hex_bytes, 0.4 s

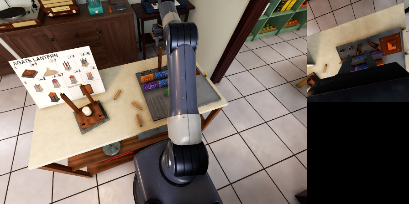R 47 503 766, -6 98 17, 94 0 33, 42. Base. Camera 757, 0 84 55, 100 0 0

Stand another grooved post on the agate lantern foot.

7AD8029D37E47F77FB9F2800800800
